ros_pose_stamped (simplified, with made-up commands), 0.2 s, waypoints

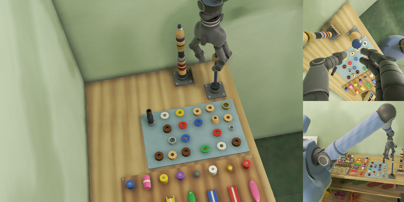R 547 -692 225, 0 -1 -100, -79 61 0, 37, tips 0 -30 177, 15 29 178, -15 29 178. Base. Camera 696 201 1220, 5 -60 -80, -99 6 -11
pose: {position: {x: 0.5466, y: -0.6925, z: 0.2248}, orientation: {x: 0.439, y: -0.898, z: 0.002, w: 0.002}}
gripper: {position: 0.0371}
thumb: {thumb_x: 0.0000, thumb_y: -0.0304, thumb_z: 0.1767}
index: {index_x: 0.0152, index_y: 0.0292, index_z: 0.1780}
middle: {middle_x: -0.0152, middle_y: 0.0292, middle_z: 0.1782}
base: {forward: 0.0000, left: 0.0000, turn_left: 0.000}

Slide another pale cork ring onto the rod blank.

pose: {position: {x: 0.6018, y: -0.6162, z: 0.1811}, orientation: {x: 0.373, y: -0.928, z: -0.002, w: 0.001}}
gripper: {position: 0.0372}
thumb: {thumb_x: 0.0000, thumb_y: -0.0307, thumb_z: 0.1768}
index: {index_x: 0.0152, index_y: 0.0289, index_z: 0.1781}
middle: {middle_x: -0.0152, middle_y: 0.0292, middle_z: 0.1783}
